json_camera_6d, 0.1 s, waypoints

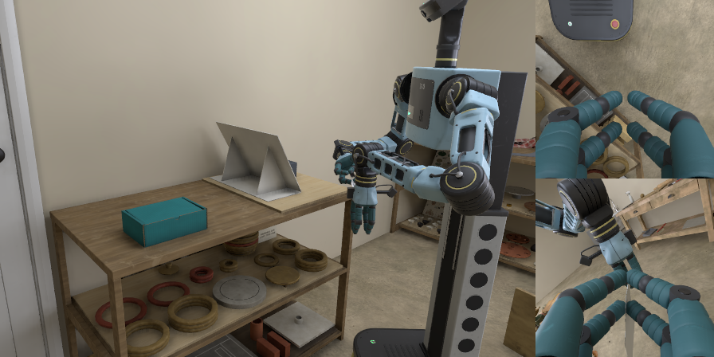R 273 -8 1336, -4 43 -90, -89 40 23, 0, tips 19 -4 130, 19 9 130, -19 8 131, -19 -5 131. L 274 145 1198, -2 96 28, -1 28 -96, 4, tips 19 10 131, 19 -10 131, -19 -10 131, -19 10 131. Base. Camera 565, 2 -96 -28
{"right": {"position": [0.273, -0.008, 1.336], "rotation": [-0.463, -0.811, -0.359, -0.885, 0.402, 0.233], "gripper": 0.000, "thumb": [0.019, -0.004, 0.130], "index": [0.019, 0.009, 0.130], "middle": [-0.019, 0.008, 0.131], "ring": [-0.019, -0.005, 0.131]}, "left": {"position": [0.274, 0.145, 1.198], "rotation": [1.000, 0.027, -0.004, -0.011, 0.284, -0.959], "gripper": 0.004, "thumb": [0.019, 0.010, 0.131], "index": [0.019, -0.010, 0.131], "middle": [-0.019, -0.010, 0.131], "ring": [-0.019, 0.010, 0.131]}, "base": [0.000, 0.000, 0.000]}

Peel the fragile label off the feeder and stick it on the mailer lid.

{"right": {"position": [0.273, -0.008, 1.336], "rotation": [-0.466, -0.810, -0.357, -0.883, 0.402, 0.241], "gripper": 0.000, "thumb": [0.019, -0.002, 0.129], "index": [0.019, 0.005, 0.129], "middle": [-0.019, 0.003, 0.129], "ring": [-0.019, 0.000, 0.129]}, "left": {"position": [0.274, 0.145, 1.198], "rotation": [1.000, 0.024, -0.005, -0.011, 0.288, -0.957], "gripper": 0.004, "thumb": [0.019, 0.010, 0.131], "index": [0.019, -0.010, 0.131], "middle": [-0.019, -0.010, 0.131], "ring": [-0.019, 0.010, 0.131]}, "base": [0.006, 0.006, -0.008]}
